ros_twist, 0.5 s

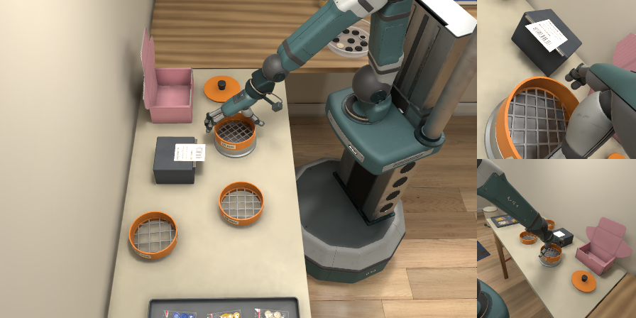R 469 -75 862, 1 3 -100, 96 -27 0, 96, tips 16 -34 110, 22 127 110, 4 125 113. Base. Camera 824 740 1904, -25 -54 -80, -92 40 1

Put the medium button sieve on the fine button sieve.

twist: {linear: {x: 0.034, y: 0.094, z: 0.077}, angular: {x: -0.02, y: 0.01, z: 0.26}}
gripper: {position: 0.096}
thumb: {thumb_x: 0.002, thumb_y: 0.005, thumb_z: 0.005}
index: {index_x: -0.002, index_y: -0.002, index_z: 0.001}
middle: {middle_x: 0.000, middle_y: 0.000, middle_z: 0.000}
cmd_vel: {linear: {x: 0.000, y: 0.000}, angular: {z: 0.000}}
